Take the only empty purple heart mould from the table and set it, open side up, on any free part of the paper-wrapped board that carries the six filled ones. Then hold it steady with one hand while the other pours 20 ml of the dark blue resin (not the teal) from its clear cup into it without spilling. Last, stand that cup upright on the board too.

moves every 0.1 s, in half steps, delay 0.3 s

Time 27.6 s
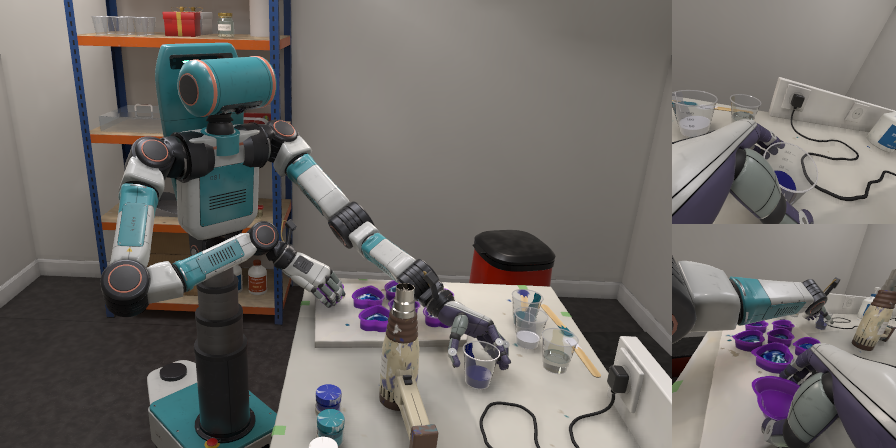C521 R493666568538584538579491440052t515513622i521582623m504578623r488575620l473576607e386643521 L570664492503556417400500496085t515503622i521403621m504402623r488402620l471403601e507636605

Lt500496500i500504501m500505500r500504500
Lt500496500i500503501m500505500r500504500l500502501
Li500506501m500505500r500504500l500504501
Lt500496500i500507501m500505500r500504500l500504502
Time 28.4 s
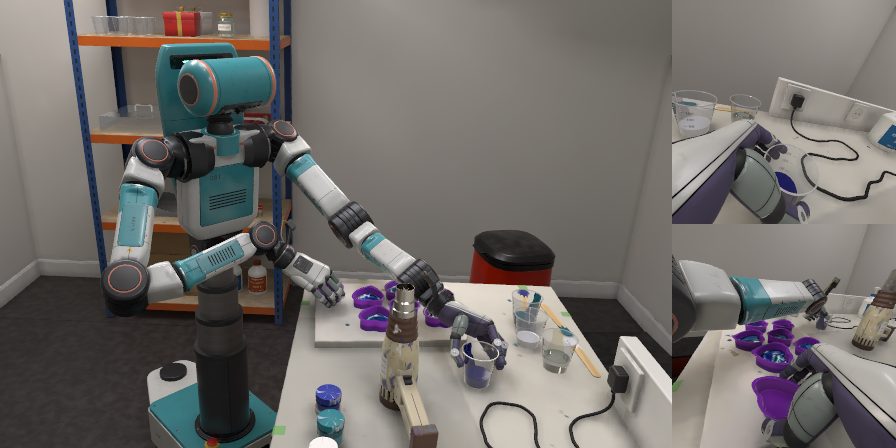C521 R493666568538584537579491440052t515513622i521582623m504578623r488575620l473576607e386643521 L570664492503556417400500496066t515495622i521414623m504414623r488411620l472411604e507636605

Lm500505500r500505500
Lm500505500r500504500l500503501
Lm500505500r500505500l501500500
Lm500505500r500505500
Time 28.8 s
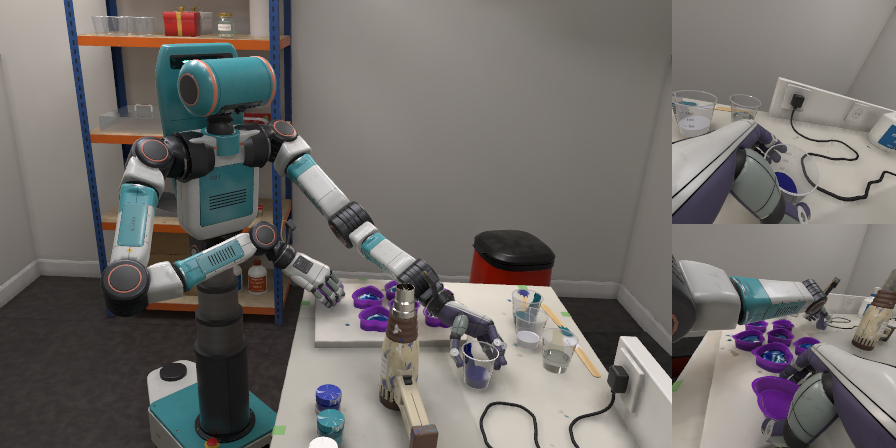C521 R493666568538584537579491440052t515513622i521582623m504578623r488575620l473576607e386643521 L570664492503556417400500496066t515496622i521412623m504420623r488416620l472414605e507636605

Lt500497500m500501500l500503501
Lt500491500i500503500l500506501
Lt500490500i500504500m500500499
L500496500i500505501m500505499r500501500l500504501
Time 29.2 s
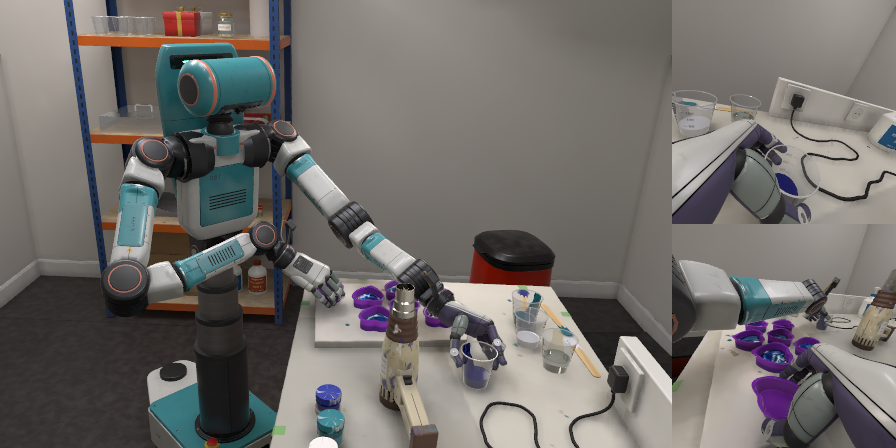C521 R493666568538584537579491440052t515513622i521582623m504578623r488575620l473576607e386643521 L570664492503556417400500496064t515497622i521412623m504423623r488422620l473415605e507636605

L500492500t499493499i500506500m500510498r500503500l500504501
L500480500t499493499r500504500l500504501
L500466502m500509499
L498460502i500503500m500507499
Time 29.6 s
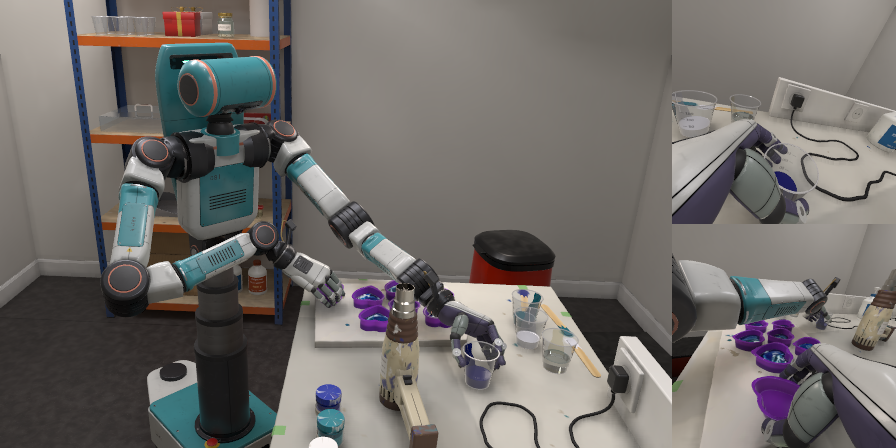C521 R493666568538584537579491440052t515513622i521582623m504578623r488575620l473576607e386643521 L570663492503556417400500496059t516492623i521414623m504421623r488423620l472421607e507635604

L498466502
L500478500
hold
hold
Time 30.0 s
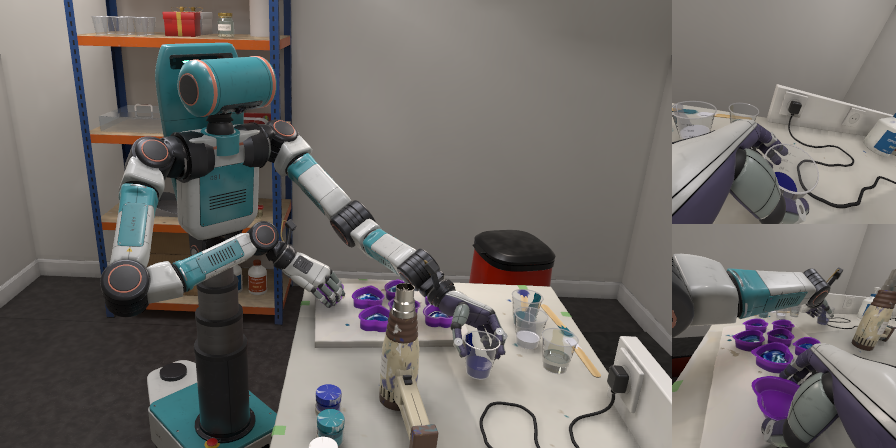C521 R493666568538584537579491440052t515513623i521582623m504578623r488575620l473576607e386643521 L570656492503556417400500496057t516492623i521417623m504422623r488425620l472424608e509635606

hold
Rt501502500
hold
L498498500
Rt500502499 L494496503
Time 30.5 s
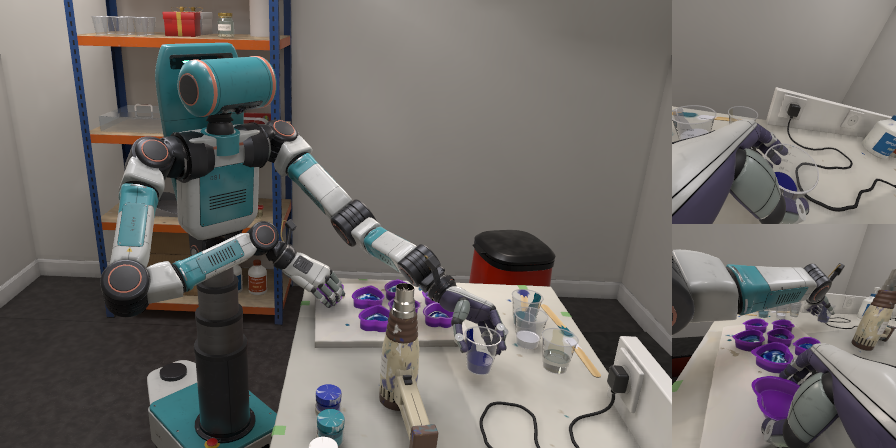C521 R493666568538584537579491440052t515513623i521582623m504578623r488575620l473576607e386643521 L570655492503556417400500496057t516491623i521417623m504422623r488425620l472424608e509634605

Lt497493498
hold
hold
hold
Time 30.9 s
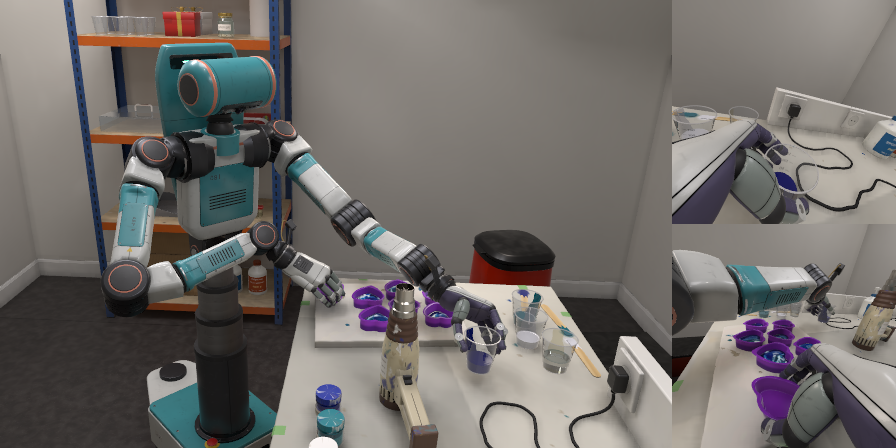C521 R493666568538584538579491440051t516513622i521582623m504578623r488575620l473576607e386643521 L570655493504556417400500496057t516491623i521417623m504422623r488425620l472424608e509635606

L491488506500506500500
L481478520500512500500e521514537
L471466542502520500500e534522565
R500498502 L460458560502526500500e541524584
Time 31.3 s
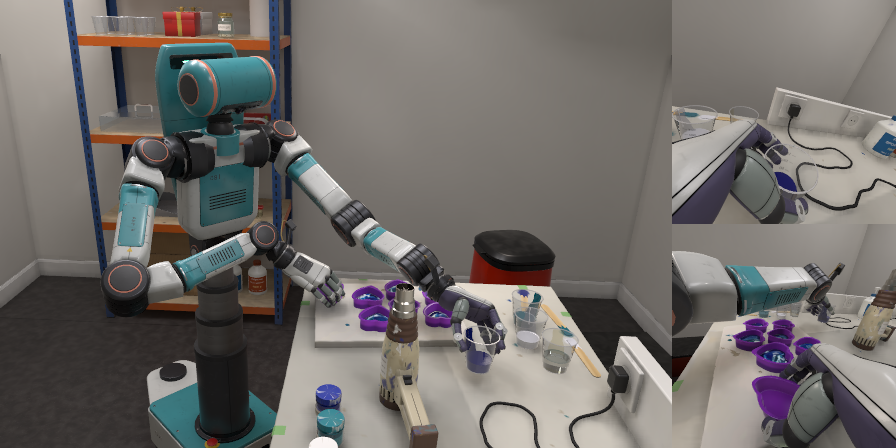C521 R493666568538584538579491440051t516514622i521582623m504578623r488575620l473576607e386643521 L569655493503556417400500496057t515491623i521417623m504422623r488425620l472424608e509636607

L449456570504530499500e543520594
L444460577504532499500e543510594
L441466579506534501500
L441470581508534501500
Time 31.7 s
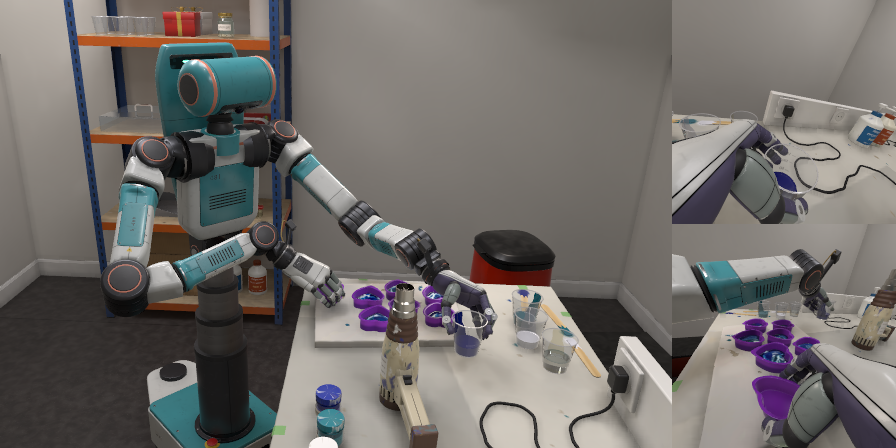C521 R493666568538584538579491439051t516514622i521582623m504578623r488575620l473576607e386643521 L561647502490557419401501512057t515491623i521417623m504422623r488425620l472424608e517640623

L441474581510532498500
L441480583512532498500
L442486585514532500500e526474583
L444490585514530500500e524470579
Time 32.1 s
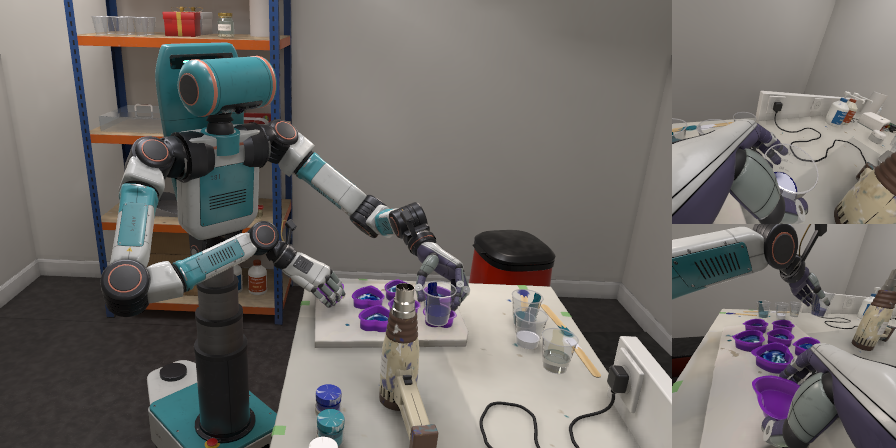C521 R493666568538584538579491440051t516514622i521582623m504578623r488575620l473576607e386643521 L548641520472561426406500535057t515491623i521417623m504422623r488425620l472424608e524640643

L443494583516530497500e519470574
Rt499500500 L441500583518530497500
L440502586520528497500
L441508583522528496500
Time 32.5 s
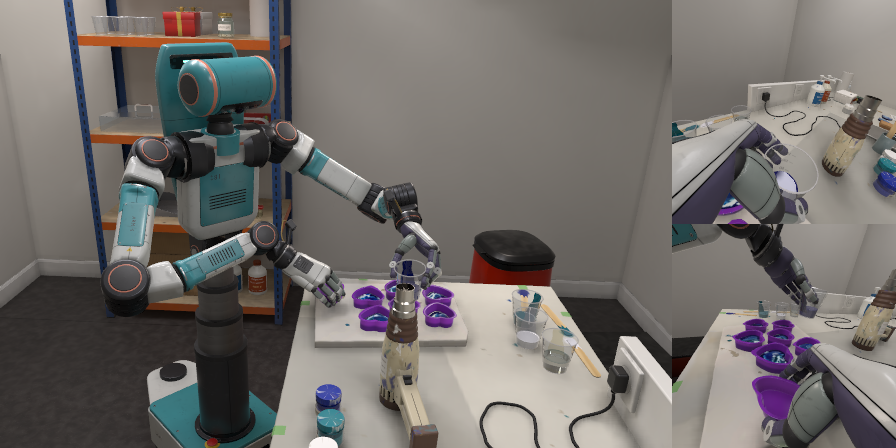C521 R493666568538584538579491440051t516514622i521582623m504578623r488575620l473576607e386643521 L535639538458569440416497555057t515491623i521417623m504422623r488425620l472424608e529634660

R502500500 L445516581522526496500
L443522581524526496500
L440526577525526494500
L439534567525524492500
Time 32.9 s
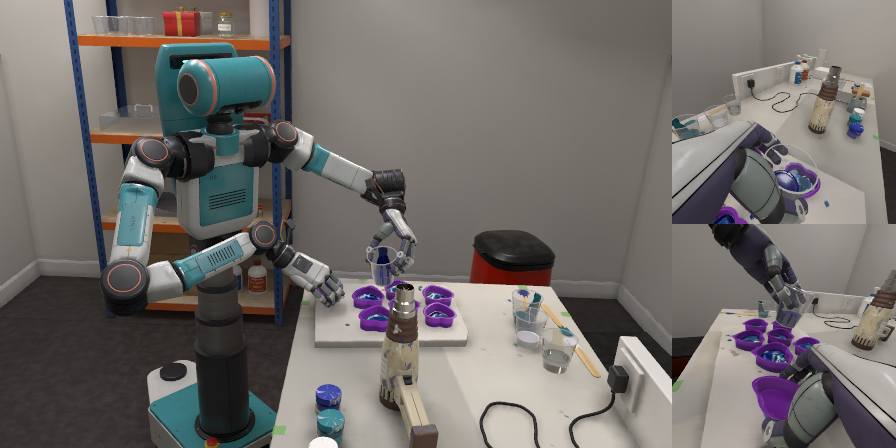C521 R493666568538584538579491439051t515513622i521582623m504578623r488575620l473576607e386643522 L521641557450578461429490570057t515491623i521417623m504422623r488425620l472424608e530628673

L440540551527522491500
L441540535529522491500
L452532514531516489500
L467524500530510487500
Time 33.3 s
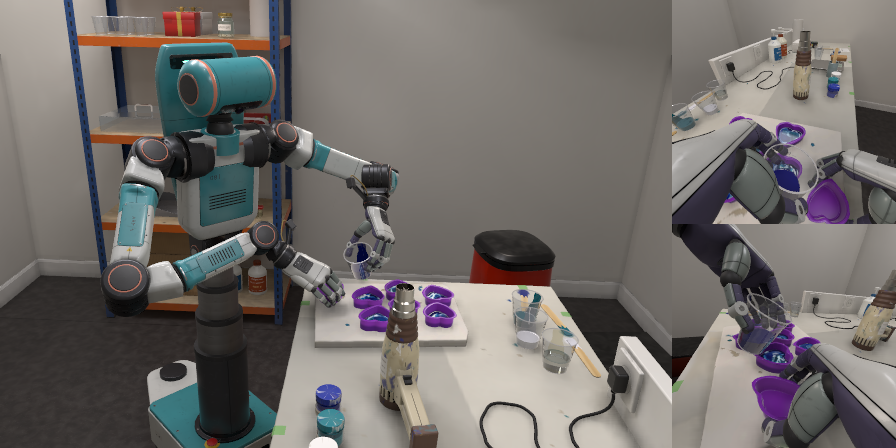C521 R493666568538584538579491440052t515513622i521582623m504578623r488575620l473576607e386643521 L510647572450585482440481578057t515491623i521417623m504421623r488425620l472424608e530625680

L483512495530506485500
L493504495528502483500
L497498496520500486500
L500498498512500490500
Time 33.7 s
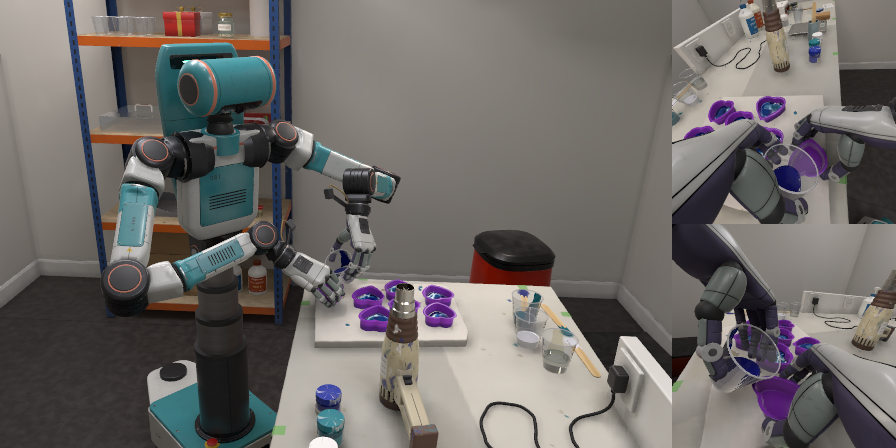C521 R493666568538584537579491439052t515513622i521582623m504578623r488575620l473576607e386643521 L500655577458590510448467578057t515491623i521417623m504421623r488425620l472424608e532628666

L500498500507500495500
R500498502
hold
R500500498 L500500500
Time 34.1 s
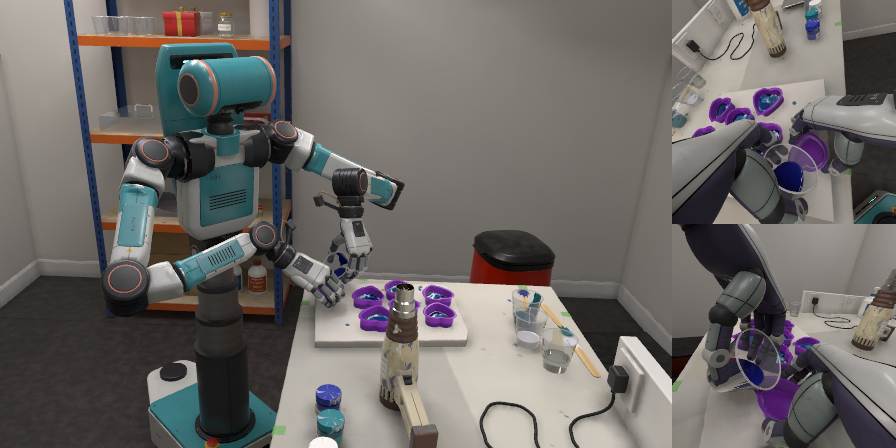C521 R493666568538584538579491440052t515513622i521582623m504578623r488575620l473576607e386643521 L500655577466591522444461573057t515491623i521417623m504421623r488425620l472424608e533628658

hold
L498498498505500495500
L497498496511500492500
L497496496515500491500e508478464
